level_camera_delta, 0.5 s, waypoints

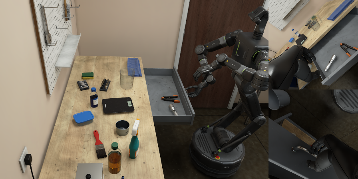R 537 1186 1765, -99 15 -6, 14 99 1, 34, tips 15 22 124, 21 71 125, 4 71 126, -12 72 122, -28 74 109. L 526 896 1491, -10 100 2, 99 10 -13, 35, tips 15 -22 124, 21 -72 125, 4 -72 125, -12 -72 121, -28 -74 109. Base. Camera 1242, 3 56 83, 100 -5 0

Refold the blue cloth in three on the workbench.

R540471514471534502501t500500500i500500500m500500500r500500500l500500500 L501500500500500500500t500500500i500500500m500499500r500500500l500501500 B500500500
